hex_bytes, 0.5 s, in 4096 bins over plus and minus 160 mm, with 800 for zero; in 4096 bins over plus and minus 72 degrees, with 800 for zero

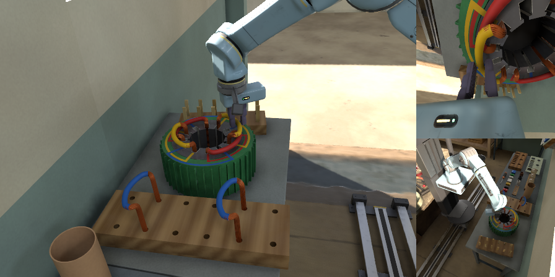R 33 431 731, 3 100 1, -96 3 -28, 17. Base. Camera 561, -4 55 84, 100 8 0

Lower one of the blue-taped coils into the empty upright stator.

81183471180B7FF7E3A70800800800
